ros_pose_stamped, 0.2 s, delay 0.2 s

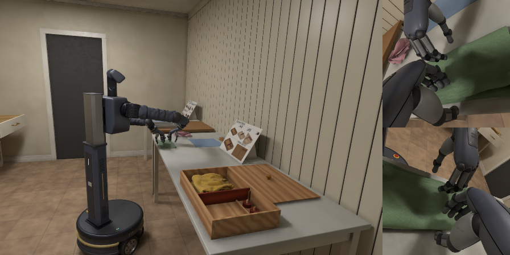R 563 -186 35, -2 4 -100, -44 90 4, 37, tips 15 21 124, 21 73 125, 4 73 125, -13 73 121, -28 75 109. L 472 -112 25, 3 -1 -100, -95 31 -4, 44, tips 16 -18 124, 21 -76 125, 4 -77 125, -12 -77 122, -28 -79 109. Base. Camera -1024 -1519 605, 80 57 -21, 58 -81 4
right_pose: {position: {x: 0.5634, y: -0.1860, z: 0.0353}, orientation: {x: 0.227, y: -0.974, z: -0.021, w: 0.003}}
right_gripper: {position: 0.0366}
right_thumb: {thumb_x: 0.0153, thumb_y: 0.0211, thumb_z: 0.1241}
right_index: {index_x: 0.0207, index_y: 0.0727, index_z: 0.1249}
right_middle: {middle_x: 0.0040, middle_y: 0.0727, middle_z: 0.1251}
right_ring: {ring_x: -0.0127, ring_y: 0.0728, ring_z: 0.1214}
right_little: {little_x: -0.0276, little_y: 0.0750, little_z: 0.1092}
left_pose: {position: {x: 0.4717, y: -0.1121, z: 0.0253}, orientation: {x: -0.586, y: 0.810, z: -0.014, w: 0.011}}
left_gripper: {position: 0.0437}
left_thumb: {thumb_x: 0.0156, thumb_y: -0.0177, thumb_z: 0.1239}
left_index: {index_x: 0.0210, index_y: -0.0762, index_z: 0.1254}
left_middle: {middle_x: 0.0045, middle_y: -0.0766, middle_z: 0.1251}
left_ring: {ring_x: -0.0122, ring_y: -0.0770, ring_z: 0.1216}
left_little: {little_x: -0.0277, little_y: -0.0787, little_z: 0.1093}
base: {forward: 0.0000, left: 0.0000, turn_left: 0.000}

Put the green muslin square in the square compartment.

right_pose: {position: {x: 0.5609, y: -0.1827, z: 0.0162}, orientation: {x: 0.226, y: -0.974, z: -0.020, w: 0.002}}
right_gripper: {position: 0.0371}
right_thumb: {thumb_x: 0.0153, thumb_y: 0.0212, thumb_z: 0.1241}
right_index: {index_x: 0.0207, index_y: 0.0727, index_z: 0.1250}
right_middle: {middle_x: 0.0043, middle_y: 0.0736, middle_z: 0.1248}
right_ring: {ring_x: -0.0126, ring_y: 0.0728, ring_z: 0.1213}
right_little: {little_x: -0.0275, little_y: 0.0751, little_z: 0.1092}
left_pose: {position: {x: 0.4731, y: -0.1126, z: 0.0157}, orientation: {x: -0.586, y: 0.810, z: -0.015, w: 0.011}}
left_gripper: {position: 0.0439}
left_thumb: {thumb_x: 0.0155, thumb_y: -0.0177, thumb_z: 0.1239}
left_index: {index_x: 0.0211, index_y: -0.0763, index_z: 0.1250}
left_middle: {middle_x: 0.0039, middle_y: -0.0763, middle_z: 0.1246}
left_ring: {ring_x: -0.0122, ring_y: -0.0771, ring_z: 0.1216}
left_little: {little_x: -0.0271, little_y: -0.0785, little_z: 0.1089}
